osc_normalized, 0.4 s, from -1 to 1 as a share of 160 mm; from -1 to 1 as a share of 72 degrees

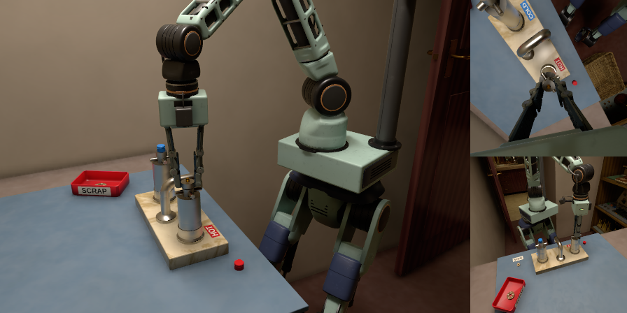R 490 -39 198, 0 0 -100, -79 61 0, 28. Base. Camera 992 601 581, -66 -65 -39, -70 71 0

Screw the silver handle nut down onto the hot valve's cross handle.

[-0.001, 0.000, -0.002, -0.008, 0.005, -0.652, 1.00, 0.000, 0.000, 0.000]
